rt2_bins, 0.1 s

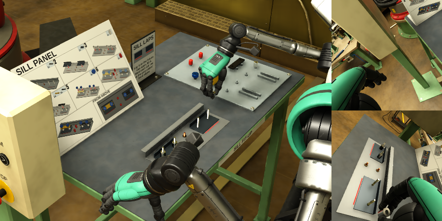R 477 -220 78, -1 0 -100, 41 91 -1, 7, tips 15 36 124, 23 58 125, 6 57 125, -10 43 56, -22 42 51. L 352 481 229, 0 0 -100, -100 0 0, 96, tips 15 12 123, 21 -106 124, 4 -106 125, -13 -107 122, -28 -104 102. Base. Camera -46 1108 1029, 38 -72 -59, -88 -47 1

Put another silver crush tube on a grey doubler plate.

0 129 147 127 127 128 140 255 128 128 128 128 128 128 128 128 128 128 128 128 128 128 128 128 128 128 128 128 128 0 128 128 128 128 128 128 128 128 128 128 128 128 128 128 128 128 128 128
